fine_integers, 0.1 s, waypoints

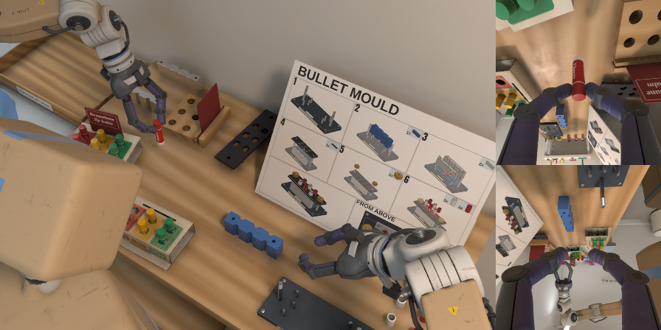R 380 -140 175, -6 74 -67, -100 -7 0, 24, tips 0 -21 146, 0 20 147. L 416 322 118, 8 -39 -92, 98 17 1, 11, tips 0 15 145, 0 -13 146. Base. Camera -34 -427 1009, 44 46 -77, 70 -71 -3
38018,-14049,17461,-18031,16754,7966,2419,0,-2086,14595,0,1993,14669,41567,32186,11753,17981,21408,-3668,1085,0,1453,14540,0,-1293,14608,0,0,0

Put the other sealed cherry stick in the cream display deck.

38021,-14065,17455,-17972,16687,7994,2424,0,-2072,14648,0,2023,14678,39020,30719,11903,19371,20379,-4062,0,0,513,14175,0,112,14013,-2,0,0
